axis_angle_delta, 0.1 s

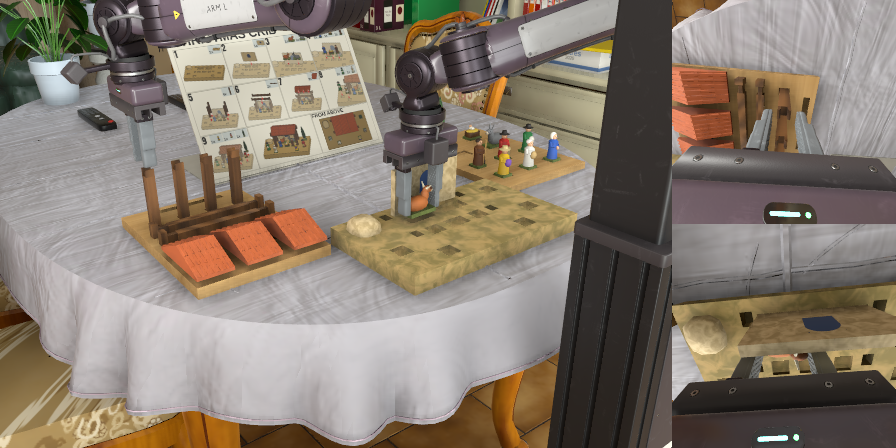R 261 30 824, 0 1 -100, -2 -100 -1, 49. L 524 367 907, 0 0 -100, 100 -1 0, 28. Base. Camera -487 718 1252, 74 -52 -42, -58 -81 -2

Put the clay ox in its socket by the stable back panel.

right position: -0.1 0.0 -0.5; rotation: 0.83 -0.29 0.47 0.4; gripper: 3.9
left position: 0.0 0.0 0.0
base: 0.0 0.0 0.0
